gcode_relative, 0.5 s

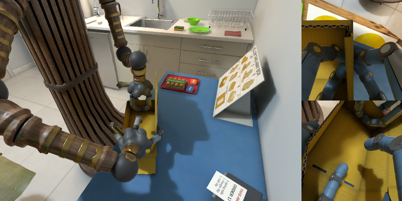R 540 -282 830, -28 85 -46, 95 30 -2, 150, tips 0 -86 180, 45 0 179, 26 83 172, -26 2 179. L 464 -104 811, 0 0 -100, -92 39 0, 11, tips 0 14 171, 17 -2 171, 2 -17 170, -13 2 171. Base. Camera 802 -721 1408, -33 71 -62, 92 39 -3

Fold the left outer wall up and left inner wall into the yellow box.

T1 G91 G1 X0.0 Y0.0 Z0.0 A0.0 B0.0 C0.0 S134.9
T2 G91 G1 X0.3 Y0.2 Z-8.8 A0.0 B0.0 C0.0 S0.0
T2 M100 (thumb) 0.0 -0.8 -1.1
T2 M100 (index) 0.9 1.5 0.0
T2 M100 (middle) -1.0 0.1 0.0
T2 M100 (ring) 0.3 -1.4 -0.7
